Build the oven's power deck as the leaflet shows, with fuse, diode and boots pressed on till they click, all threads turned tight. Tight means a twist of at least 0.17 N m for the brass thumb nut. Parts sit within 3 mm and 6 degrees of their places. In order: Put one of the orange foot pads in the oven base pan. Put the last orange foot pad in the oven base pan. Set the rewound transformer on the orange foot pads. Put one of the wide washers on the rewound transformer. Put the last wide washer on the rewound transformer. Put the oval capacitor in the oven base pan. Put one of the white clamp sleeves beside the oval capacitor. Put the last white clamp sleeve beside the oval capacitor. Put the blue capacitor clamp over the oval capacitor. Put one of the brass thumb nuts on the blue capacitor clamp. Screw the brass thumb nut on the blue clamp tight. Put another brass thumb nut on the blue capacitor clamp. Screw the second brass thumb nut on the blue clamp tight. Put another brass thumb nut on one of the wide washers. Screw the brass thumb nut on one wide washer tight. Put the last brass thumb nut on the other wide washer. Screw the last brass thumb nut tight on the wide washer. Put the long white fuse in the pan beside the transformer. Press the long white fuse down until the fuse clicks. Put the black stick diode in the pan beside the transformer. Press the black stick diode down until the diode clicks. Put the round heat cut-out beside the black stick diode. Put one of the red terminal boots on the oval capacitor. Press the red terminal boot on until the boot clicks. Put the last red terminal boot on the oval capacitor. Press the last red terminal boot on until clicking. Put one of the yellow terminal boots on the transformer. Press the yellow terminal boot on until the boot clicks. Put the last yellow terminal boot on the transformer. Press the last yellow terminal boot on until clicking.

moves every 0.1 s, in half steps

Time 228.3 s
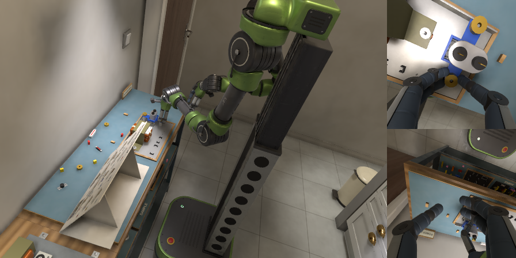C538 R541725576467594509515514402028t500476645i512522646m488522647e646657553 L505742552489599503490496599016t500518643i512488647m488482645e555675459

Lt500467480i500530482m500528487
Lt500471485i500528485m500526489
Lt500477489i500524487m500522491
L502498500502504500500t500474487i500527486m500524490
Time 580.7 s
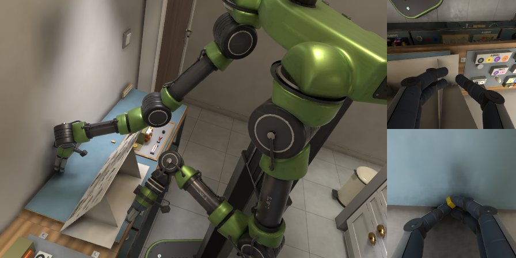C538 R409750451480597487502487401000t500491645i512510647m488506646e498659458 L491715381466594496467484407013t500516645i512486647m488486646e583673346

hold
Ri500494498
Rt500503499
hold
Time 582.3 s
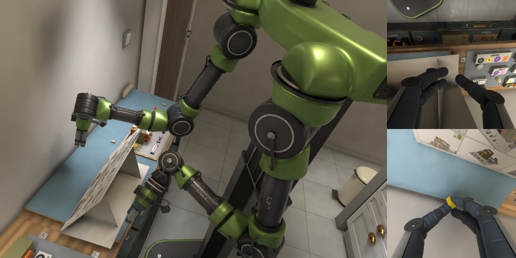C538 R429716463488599492521495402000t500492645i512510647m488505646e522671465 L492715381466594496467484407013t500516645i512486647m488486646e583673346

R642432581514464486500
R641438578512466486500
R635444576512468486500
R619454567510472487500
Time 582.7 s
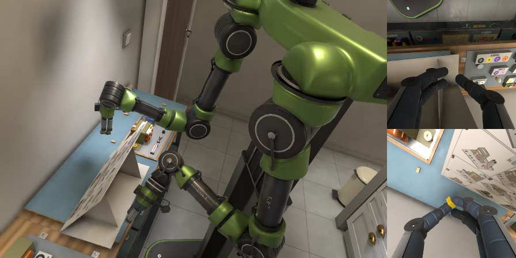C538 R450707475495600497538499407000t500492645i512510647m488505646e540675469 L492715381466594496467484407013t500516645i512486647m488486646e583673346

R602464556509478488500
R576474541506484491500
R553482528
R532490517
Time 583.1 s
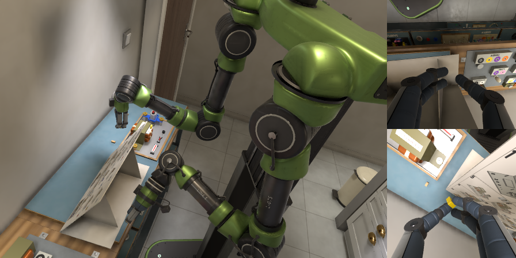C538 R462703481500600500546500411000t500492645i512510647m488505646e551676470 L492715381466594496467484407013t500516645i512486647m488486646e583673346

hold
hold
Rt500503499i500493497
hold
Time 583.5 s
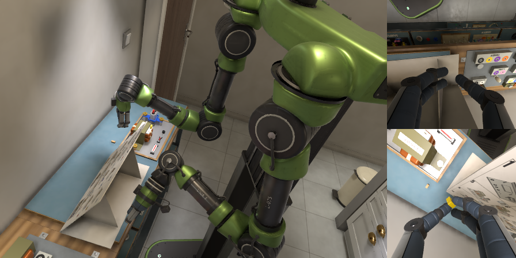C538 R463702482500600500546500411000t500491645i512510647m488505646e552676470 L491715381466594496467484407013t500516645i512486647m488486646e583673346

hold
B500498496
B499493484
B497486467
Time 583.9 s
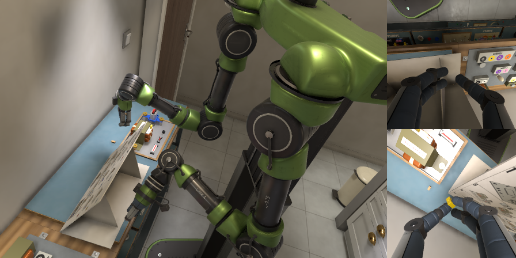C538 R465702486500600500543500410000t500491645i512509647m488505646e553676472 L490715384466594497465484408013t500516645i512486647m488486646e582673347

R502500505 B495478451
B494472439
B494469431
B493468429
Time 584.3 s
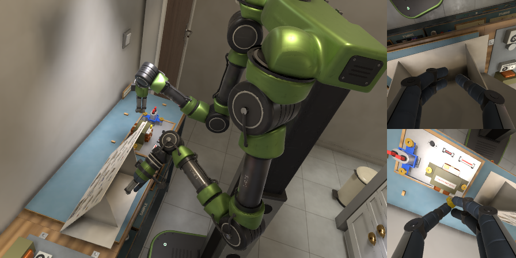C538 R480703517500600500527499404000t500491645i512509647m488505646e563676485 L487715413466594503449484416013t500516645i512486647m488486646e571673357

B493470432
B494473440
B496479453
R500496492502500500500 B497486469
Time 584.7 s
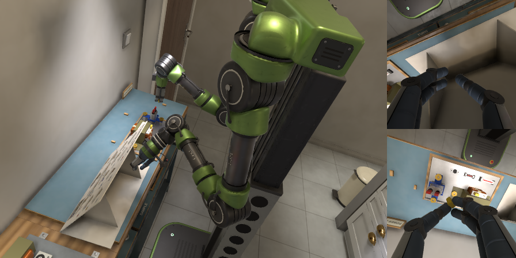C538 R499703542500600499511499401000t500491645i512509647m488505646e576676498 L489715438466594508436484425013t500516645i512486647m488486646e562673371

B499495486
hold
hold
hold
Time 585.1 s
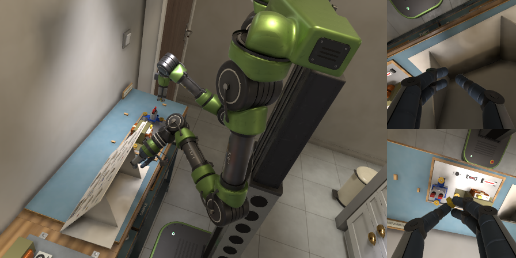C538 R500702543500600500510500400000t500491645i512509647m488505646e578676500 L489715439467594509435484425013t500516645i512486647m488486646e561673373

hold
hold
hold
hold
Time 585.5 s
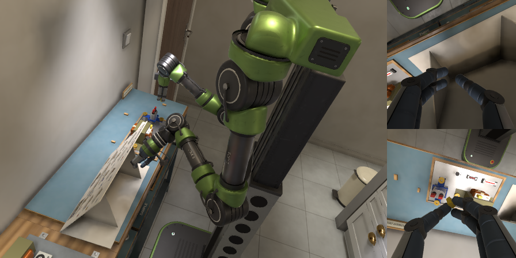C538 R500702544500600500510500400000t500491645i512509647m488505646e578676500 L489715439467594509435484425013t500516645i512486647m488486646e561673373

hold
hold
R500488496
R500478494500498500500
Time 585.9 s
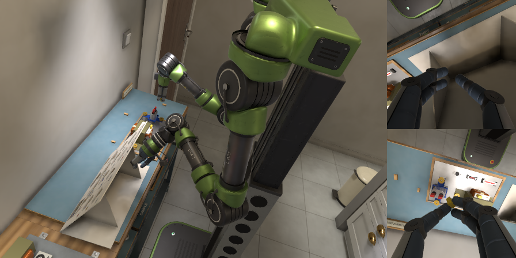C538 R500702543500600500510500400000t500491645i512509647m488505646e578676500 L489715439467594509435484425013t500516645i512486647m488486646e561673373

R496480478496490500500
R490494456492480500500
R482520432486466502500
R476542412480456504500
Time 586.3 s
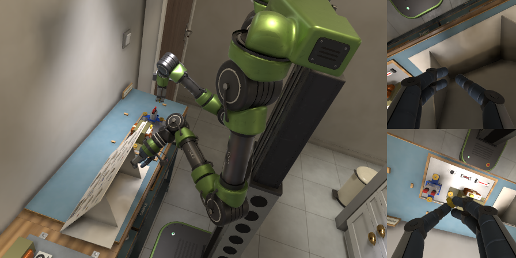C538 R498702537500600496521496402000t500491645i512509647m488505646e578676500 L489715439467594509435484425013t500516645i512486647m488486646e561673373

R474562400478450506500
R474572396476446508500
R474578400476446510500
R476580408476448510500
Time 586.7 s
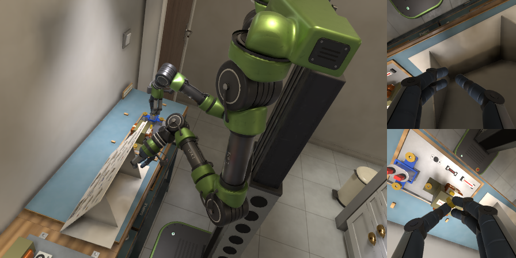C538 R493713521500599484547486413000t500491645i512509647m488505646e583676499 L489715439467594509435484425013t500516645i512486647m488486646e561673373

R480576424480456510500
R486570440484464510500
R492556462
R496542478494488506500
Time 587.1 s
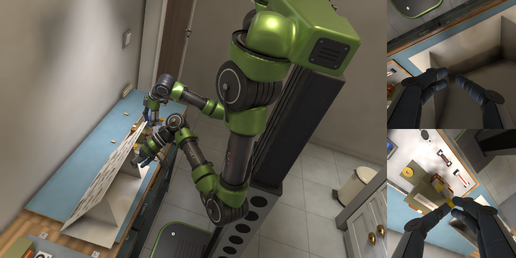C538 R491723512500597476563481425000t500491645i512509647m488505646e587675499 L489715439467594509435484425013t500516645i512486647m488486646e561673373

R500526490
hold
hold
hold
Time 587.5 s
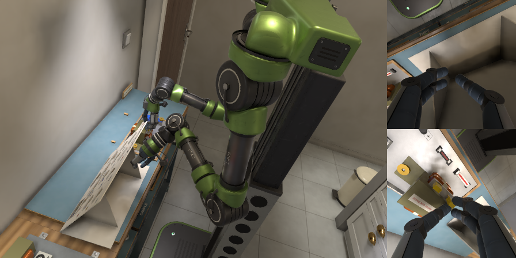C538 R491726511499597475564482426000t500491645i512509647m488505646e587675499 L489715439467594509435484425013t500516645i512486647m488486646e561673373

hold
R502502502498496496500
R502506502496490492500
R502508502
R502508500
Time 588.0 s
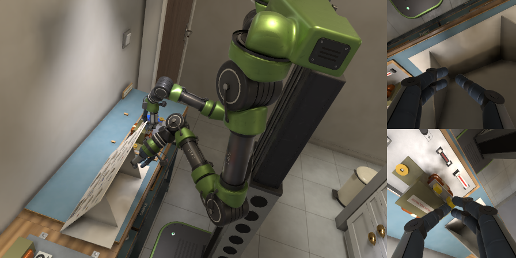C538 R491727511503596474566478428000t500491645i512509647m488505646e586676499 L489715439467594509435484425013t500516645i512486647m488486646e561673373

R500506500
hold
R498500502
R498500502
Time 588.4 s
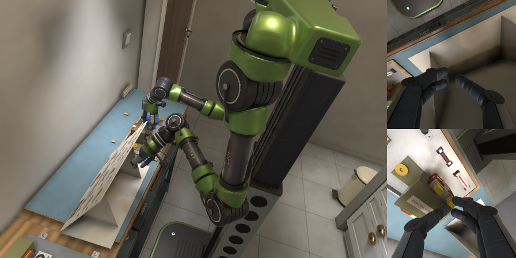C538 R491727512504596473567478429000t500491645i512509647m488505646e585676499 L489715439467594509435484425013t500516645i512486647m488486646e561673373

hold
R502502498500498500500
R502502498500486500500
R504504498500476500500
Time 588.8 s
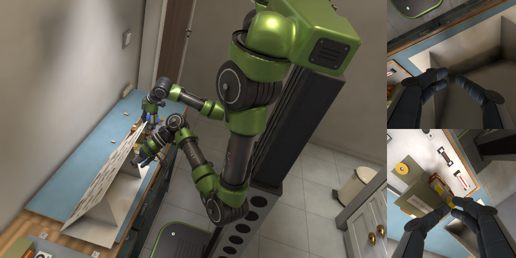C538 R491728512505596473569478431000t500491645i512509647m488505646e585676499 L489715439467594509435484425013t500516645i512486647m488486646e561673373

R502502498500476500500
hold
hold
hold
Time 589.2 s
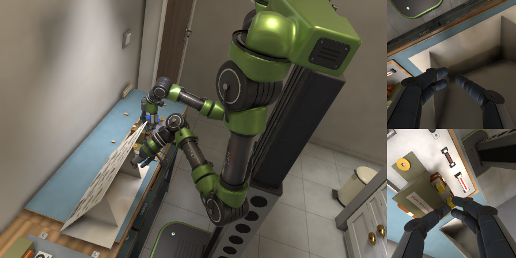C538 R491728511507596474574478437000t500491645i512509647m488505646e584676499 L489715439467594509435484425013t500516645i512486647m488486646e561673373

hold
hold
R504500498504488506500t500502499i500495498
R504500498506480510500i500496498m500501500
R504500498506480510500
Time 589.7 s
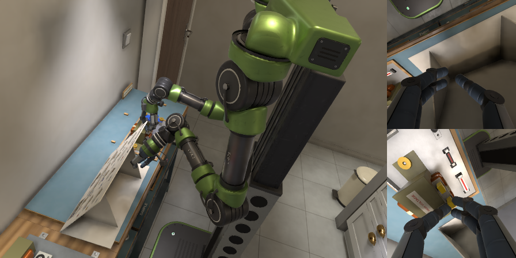C538 R491728511506597476577480440000t500491645i512510647m488506646e586676499 L489715439467594509435484425013t500516645i512486647m488486646e561673373

Rt500501500i500497499
Ri500499500
Rt500499500i500501500
Rt500498500i500502500m500502500
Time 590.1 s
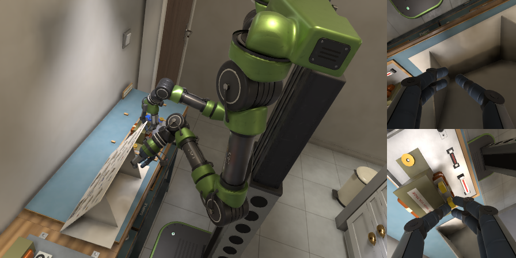C538 R491728511505597477581483444001t500491646i512511647m488506646e587675498 L489715439467594509435484425013t500516645i512486647m488486646e561673373

Rt500496500i500503500m500503500
Rt500494500i500504499m500505500
Rt500493500m500506500
Rt500493501i500501500m500505501
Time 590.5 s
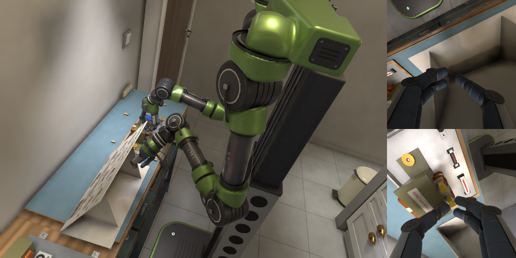C538 R491728511505597477581483444008t500487645i512514646m488511646e587675498 L489715439467594509435484425013t500516645i512486647m488486646e561673373

Rt500494501
Rt500495501m500502501
hold
Rt500496501
hold
Rt500497502
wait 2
R502498500
